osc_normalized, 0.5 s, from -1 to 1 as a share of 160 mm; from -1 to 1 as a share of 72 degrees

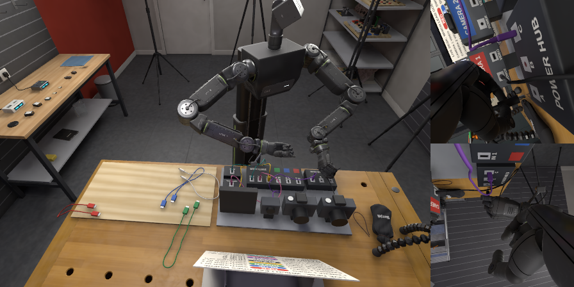R 495 -166 217, 83 45 33, -17 77 -62, 8, tips 14 25 91, 15 54 92, 5 36 62, -9 33 55, -18 33 50. L 589 8 92, 80 38 -47, -43 90 -1, 2, tips 14 -27 91, 16 -45 92, 5 -38 52, -9 -36 47, -18 -35 43. Base. Camera 992 -723 925, -68 28 -68, 41 91 -4

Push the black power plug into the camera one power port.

[0.000, 0.000, 0.000, 0.000, 0.000, 0.000, 0.81, 0.000, 0.000, 0.000, 0.000, 0.000, 0.000, 0.000, 0.000, 0.000, 0.000, 0.000, 0.000, 0.000, 0.000, 0.000, -0.003, 0.005, -0.037, -0.007, -0.035, 0.000, 0.99, 0.000, 0.000, 0.000, 0.000, 0.000, 0.000, 0.000, 0.000, 0.000, 0.000, 0.000, 0.000, 0.000, 0.000, 0.000, 0.000, 0.000, 0.000]
